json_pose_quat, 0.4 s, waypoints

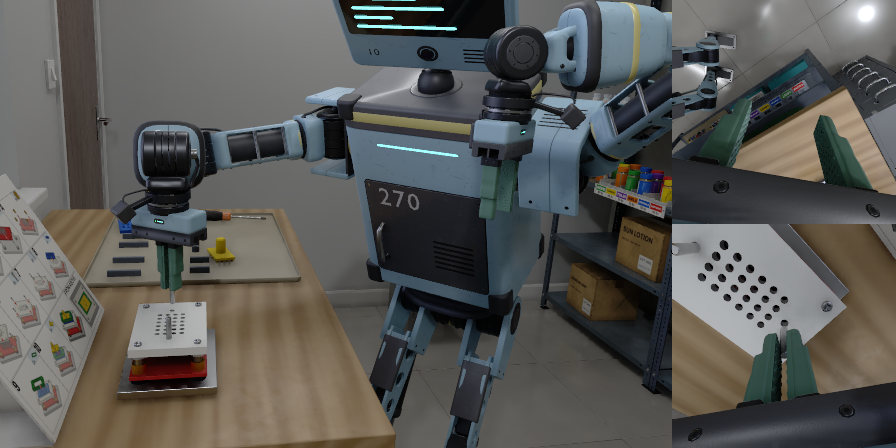R 575 -209 123, -1 1 -100, 21 -98 -1, 7. L 381 246 295, 1 0 -100, 100 -1 1, 56. Base. Camera 1220 533 491, -80 -53 -26, -56 83 5
{"right": {"position": [0.575, -0.209, 0.123], "rotation": [0.003, -0.995, -0.104, 0.005], "gripper": 0.007}, "left": {"position": [0.381, 0.246, 0.295], "rotation": [0.002, 0.712, 0.703, 0.003], "gripper": 0.056}, "base": [0.000, 0.000, 0.000]}

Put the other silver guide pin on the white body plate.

{"right": {"position": [0.575, -0.209, 0.105], "gripper": 0.000}}
